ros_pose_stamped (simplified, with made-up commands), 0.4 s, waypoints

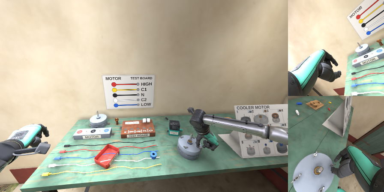R 530 -366 908, 12 11 -99, -8 -99 -12, 9, tips 15 29 124, 15 63 125, 7 44 74, -10 41 65, -21 40 59. L 516 378 1030, 55 14 -82, -79 -21 -57, 9, tips 15 -29 125, 15 -63 125, 6 -44 74, -10 -40 66, -21 -39 60. Base. Camera 136 -9 1368, 93 -9 -37, -9 -100 1
right_pose: {position: {x: 0.5300, y: -0.3658, z: 0.9081}, orientation: {x: -0.996, y: 0.044, z: -0.060, w: 0.059}}
right_gripper: {position: 0.0092}
right_thumb: {thumb_x: 0.0148, thumb_y: 0.0295, thumb_z: 0.1245}
right_index: {index_x: 0.0153, index_y: 0.0634, index_z: 0.1250}
right_middle: {middle_x: 0.0065, middle_y: 0.0440, middle_z: 0.0737}
right_ring: {ring_x: -0.0099, ring_y: 0.0407, ring_z: 0.0654}
right_little: {little_x: -0.0212, little_y: 0.0398, little_z: 0.0588}
left_pose: {position: {x: 0.5160, y: 0.3776, z: 1.0304}, orientation: {x: -0.757, y: 0.582, z: -0.183, w: 0.235}}
left_gripper: {position: 0.0092}
left_thumb: {thumb_x: 0.0149, thumb_y: -0.0293, thumb_z: 0.1246}
left_index: {index_x: 0.0154, index_y: -0.0635, index_z: 0.1254}
left_middle: {middle_x: 0.0062, middle_y: -0.0436, middle_z: 0.0745}
left_ring: {ring_x: -0.0095, ring_y: -0.0403, ring_z: 0.0665}
left_little: {little_x: -0.0213, little_y: -0.0388, little_z: 0.0600}
base: {forward: 0.0000, left: 0.0000, turn_left: 0.000}

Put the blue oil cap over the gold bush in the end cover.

right_pose: {position: {x: 0.5193, y: -0.3679, z: 0.9427}, orientation: {x: -0.996, y: 0.044, z: -0.060, w: 0.059}}
right_gripper: {position: 0.0089}
right_thumb: {thumb_x: 0.0150, thumb_y: 0.0296, thumb_z: 0.1245}
right_index: {index_x: 0.0151, index_y: 0.0636, index_z: 0.1250}
right_middle: {middle_x: 0.0064, middle_y: 0.0439, middle_z: 0.0736}
right_ring: {ring_x: -0.0099, ring_y: 0.0407, ring_z: 0.0655}
right_little: {little_x: -0.0213, little_y: 0.0388, little_z: 0.0598}
left_pose: {position: {x: 0.5159, y: 0.3777, z: 1.0304}, orientation: {x: -0.757, y: 0.582, z: -0.183, w: 0.235}}
left_gripper: {position: 0.0101}
left_thumb: {thumb_x: 0.0149, thumb_y: -0.0291, thumb_z: 0.1246}
left_index: {index_x: 0.0149, index_y: -0.0634, index_z: 0.1255}
left_middle: {middle_x: 0.0061, middle_y: -0.0434, middle_z: 0.0736}
left_ring: {ring_x: -0.0095, ring_y: -0.0403, ring_z: 0.0660}
left_little: {little_x: -0.0211, little_y: -0.0387, little_z: 0.0599}
